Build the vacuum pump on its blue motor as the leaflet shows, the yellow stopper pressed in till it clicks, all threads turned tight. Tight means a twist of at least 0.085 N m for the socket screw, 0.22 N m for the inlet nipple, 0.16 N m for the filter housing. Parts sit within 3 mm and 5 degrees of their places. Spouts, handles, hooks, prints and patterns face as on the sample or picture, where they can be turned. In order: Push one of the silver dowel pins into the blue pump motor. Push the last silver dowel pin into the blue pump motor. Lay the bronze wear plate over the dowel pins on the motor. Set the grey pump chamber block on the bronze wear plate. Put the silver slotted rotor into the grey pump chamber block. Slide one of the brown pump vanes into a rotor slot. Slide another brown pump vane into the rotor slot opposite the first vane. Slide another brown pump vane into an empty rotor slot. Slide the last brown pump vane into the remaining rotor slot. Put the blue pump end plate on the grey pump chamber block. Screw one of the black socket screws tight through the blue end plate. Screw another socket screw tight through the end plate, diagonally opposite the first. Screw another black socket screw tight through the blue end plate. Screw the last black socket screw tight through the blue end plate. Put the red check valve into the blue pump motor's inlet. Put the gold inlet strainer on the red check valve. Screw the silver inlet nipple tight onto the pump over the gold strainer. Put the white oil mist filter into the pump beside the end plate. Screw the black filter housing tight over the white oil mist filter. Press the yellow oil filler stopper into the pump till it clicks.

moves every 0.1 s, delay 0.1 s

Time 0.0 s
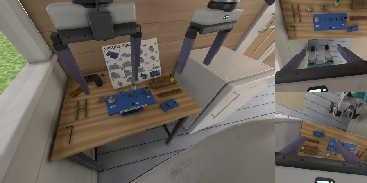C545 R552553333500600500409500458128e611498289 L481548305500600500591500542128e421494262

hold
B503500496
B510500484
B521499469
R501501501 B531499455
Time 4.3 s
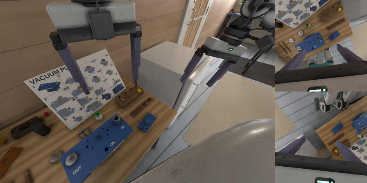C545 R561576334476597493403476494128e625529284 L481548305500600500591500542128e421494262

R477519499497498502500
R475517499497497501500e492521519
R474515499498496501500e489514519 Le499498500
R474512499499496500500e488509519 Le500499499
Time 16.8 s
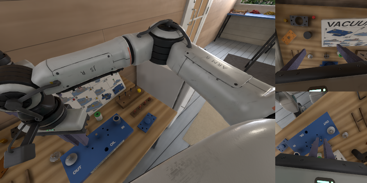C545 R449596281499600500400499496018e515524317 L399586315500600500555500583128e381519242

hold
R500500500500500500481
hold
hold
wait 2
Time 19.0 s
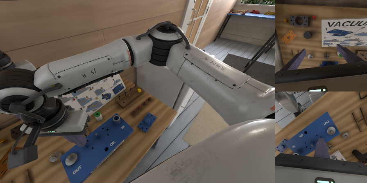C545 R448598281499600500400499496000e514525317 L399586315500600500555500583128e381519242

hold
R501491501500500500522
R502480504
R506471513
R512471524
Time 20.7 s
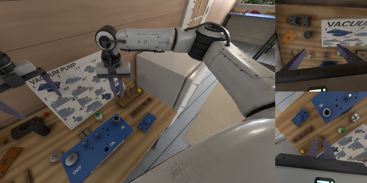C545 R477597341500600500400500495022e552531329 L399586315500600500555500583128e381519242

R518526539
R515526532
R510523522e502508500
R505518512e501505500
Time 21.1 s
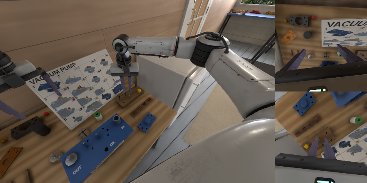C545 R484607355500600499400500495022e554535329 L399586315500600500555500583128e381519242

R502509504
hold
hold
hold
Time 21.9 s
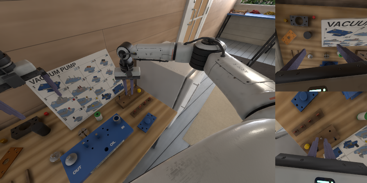C545 R486615358500600500400500496022e554538329 L399586315500600500555500583128e381519242

R500514500
R500512500
R500507500
hold
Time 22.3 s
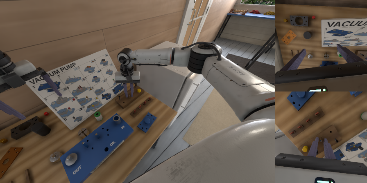C545 R485622358500600500400500496022e553542329 L399586315500600500555500583128e381519242

hold
R500500500500500500478
hold
hold
hold
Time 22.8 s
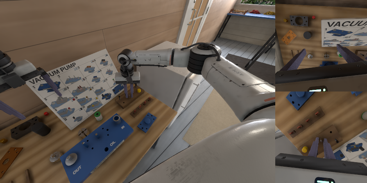C545 R485622358500600500400500496007e553542329 L399586315500600500555500583128e381519242

R500498500
R500490500
R500481500
R499475499
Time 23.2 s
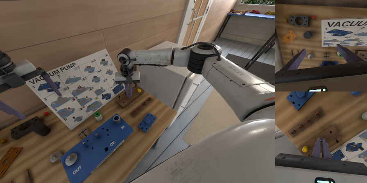C545 R485620358500600500400500495006e554541329 L399586315500600500555500583128e381519242

R497471497
R492466491
R487462483
R480465472
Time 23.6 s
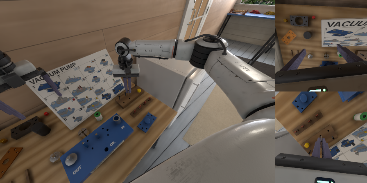C545 R483606355500600500400500496006e553533329 L399586315500600500555500583128e381519242

R476472463
R476480456
R477486453
R480493451e484490497
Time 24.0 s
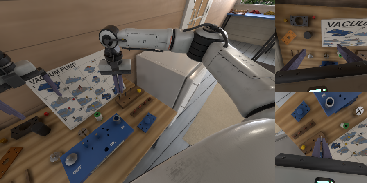C545 R473594339500600501400500496006e546528328 L399586315500600500555500583128e381519242

R483497449e485493497
R486501447e485497497
R490503447
R494505451
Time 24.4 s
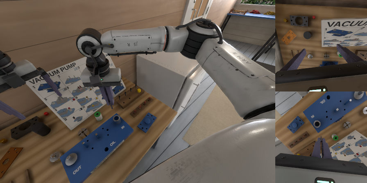C545 R466593317500600501400500496006e539526327 L399586315500600500555500583128e381519242

R497507457
R500508468
R501507479
R501505490
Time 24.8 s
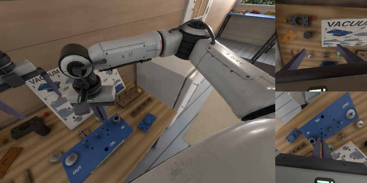C545 R465596300500600501400500496006e535526326 L399586315500600500555500583128e381518242

hold
hold
hold
hold
R500502500
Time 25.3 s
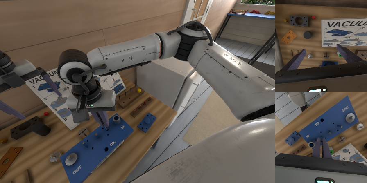C545 R465597298500600500400500496006e535527326 L399586315500600500555500583128e381518242

R499504501
R499505501
R500505500
R500505500
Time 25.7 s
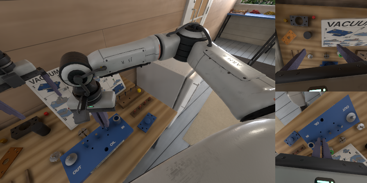C545 R465599299500600500400500495006e535528326 L399586315500600500555500583128e381519242

R500505500
hold
hold
hold
R500505500
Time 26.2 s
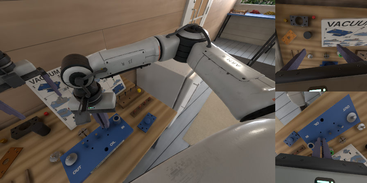C545 R465600299500600500400500496006e534528326 L399586315500600500555500583128e381519242

R501507500
R501509500
R501510500
R501512500
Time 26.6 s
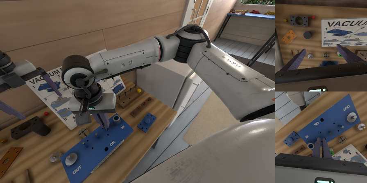C545 R465601299500600500400500496006e535529326 L399586315500600500555500583128e381519242

R502513501
R502514501
R502515500
R502514500
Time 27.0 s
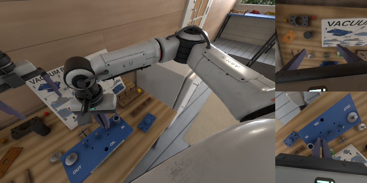C545 R465602299499600500400499496007e535530327 L399586315500600500555500583128e381519242

hold
hold
R500500501500500500500
hold
hold
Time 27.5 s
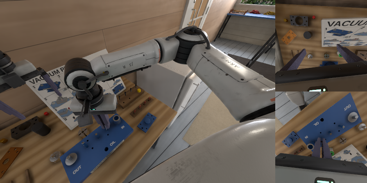C545 R465602299499600500400499495006e535529326 L399586315500600500555500583128e381519242

hold
R500500501500500500512
hold
hold
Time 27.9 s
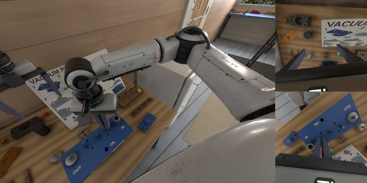C545 R465602299499600500400499495006e535530326 L399585315500600500555500583128e381518242

hold
hold
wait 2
R500499499
R501497498
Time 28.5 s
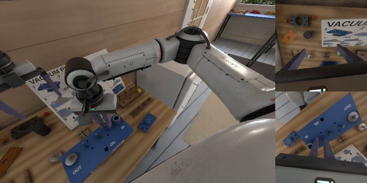C545 R465602299499600500400499495018e535529326 L399586315500600500555500583128e381518242

R501491497
R500485497
R500484498
R499487498
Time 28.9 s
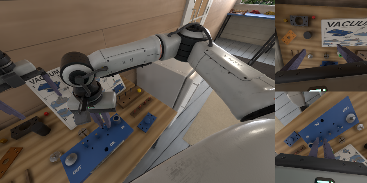C545 R465597298499600500400499495018e535528326 L399586315500600500555500583128e381518242

R500493499
hold
hold
R500500500500500500482
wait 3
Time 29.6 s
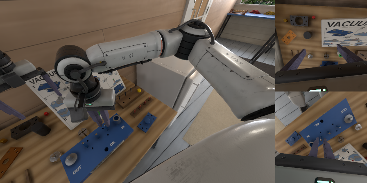C545 R465595298499600500400499495018e535526326 L399586315500600500555500583128e381518242

hold
hold
hold
R500503500
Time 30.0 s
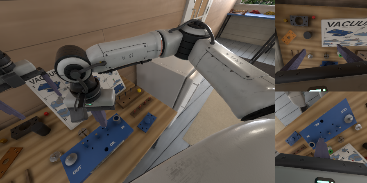C545 R465595298499600500400499495000e535526326 L399586315500600500555500583128e381518242

R500507500
R500509500500500499500
R501509500
R501511501
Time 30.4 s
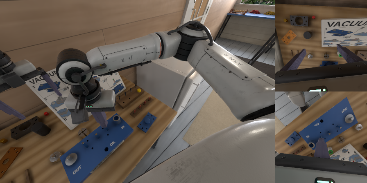C545 R465596298500600500400500495000e534527326 L399586315500600500555500583128e381519242

R502514501
R503517501
R504519500
R504520500
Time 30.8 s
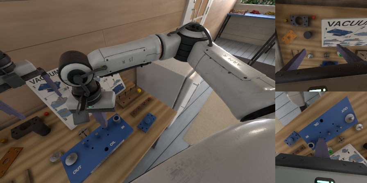C545 R464598298499600501400499495000e535528327 L399586315500600500555500583128e381519242

R504522500
R504523500 L499501501
hold
R504518500
R503513500
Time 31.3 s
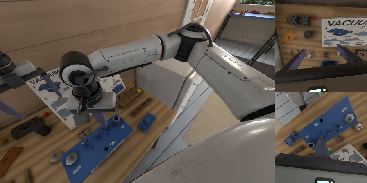C545 R464598298498600501400498495000e535528327 L398586315500600501555500583128e380519242

R502507499
R502503499
R502501499
hold
